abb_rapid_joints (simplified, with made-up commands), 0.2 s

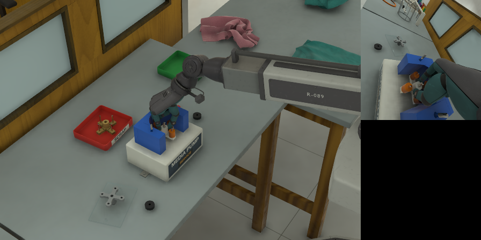R joints -7 80 95 30 -55 -55, 673 159 121, 0 0 -100, 65 76 0, 2, tips 16 31 122, 16 62 122, 7 33 70, -8 29 64, -17 31 56. Torso joints 697. Base. Camera -128 1194 1337, 43 -60 -67, -82 -57 -2
MoveAbsJ [-6.5,80.4,94.6,29.6,-55.4,-54.6], v10, fine, tool0;
g_MoveTo 2.0;
Set_thumb [15.9,30.5,121.7];
Set_index [16.1,62.4,122.3];
Set_middle [6.9,32.7,69.9];
Set_ring [-8.1,28.6,64.3];
Set_little [-17.2,31.1,56.5];
Set_torso [696.7];
Set_base [0.0,0.0,0.0];

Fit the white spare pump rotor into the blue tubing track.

MoveAbsJ [-6.5,80.3,94.5,29.6,-55.3,-54.7], v10, fine, tool0;
g_MoveTo 2.8;
Set_thumb [16.0,30.0,121.7];
Set_index [15.7,63.2,122.2];
Set_middle [6.8,32.2,70.5];
Set_ring [-9.1,28.6,64.3];
Set_little [-18.2,31.1,56.5];
